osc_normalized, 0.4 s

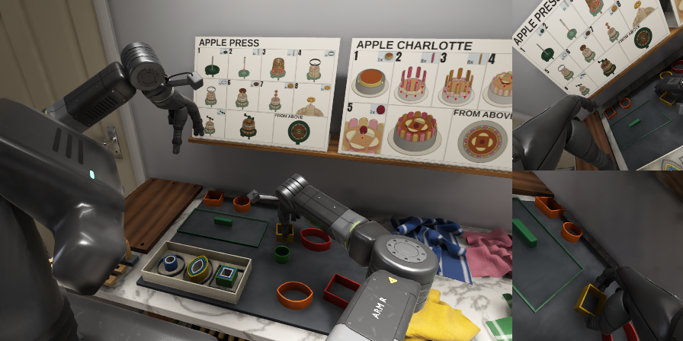R 645 -84 905, 0 0 -100, 97 25 0, 49, tips 15 15 124, 24 78 125, 7 78 125, -10 40 66, -21 39 60. L 554 152 1205, 0 0 -100, -100 0 0, 96, tips 15 12 123, 23 -106 124, 6 -106 125, -10 -40 66, -21 -39 60. Base. Camera -76 -231 1505, 83 27 -48, 30 -95 -2

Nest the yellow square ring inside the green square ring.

[0.002, 0.001, 0.106, 0.000, 0.000, 0.000, 0.35, 0.006, 0.111, -0.019, -0.007, -0.046, -0.007, -0.006, -0.045, -0.013, 0.000, 0.003, -0.025, 0.006, 0.007, -0.026, 0.000, 0.000, 0.000, 0.000, 0.000, 0.000, -1.00, 0.000, 0.000, 0.000, 0.000, 0.000, 0.000, 0.000, 0.000, 0.000, 0.000, 0.000, 0.000, 0.000, 0.000, 0.000, 0.000, 0.000, 0.000]
